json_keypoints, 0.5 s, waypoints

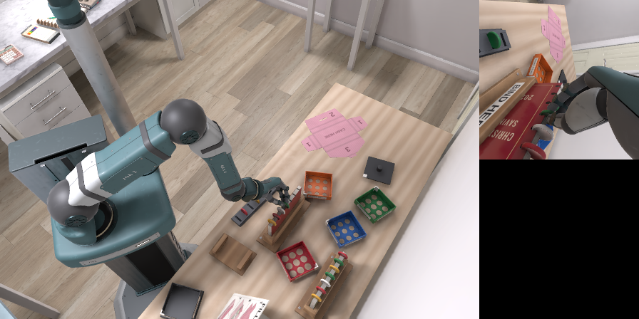R 91 545 155, 46 35 -82, -56 82 4, 0, tips 15 40 124, 23 55 125, 7 54 125. Base. Camera 604 266 1285, -54 15 -83, 37 93 -7
{"arm": {"points": [36.8, 502.7, 253.3, 97.1, 536.4, 154.7, 85.7, 553.1, 155.5], "thumb": [15.0, 39.6, 124.0], "index": [22.9, 55.1, 125.1], "middle": [6.6, 54.5, 125.3]}, "base": [0.0, 0.0, 0.000]}

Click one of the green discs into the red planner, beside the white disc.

{"arm": {"points": [36.3, 502.4, 254.7, 99.4, 532.4, 156.1, 83.0, 556.5, 157.2], "thumb": [14.8, 35.5, 124.1], "index": [23.5, 59.1, 125.3], "middle": [6.5, 58.4, 125.4]}, "base": [-0.1, 0.0, 0.000]}
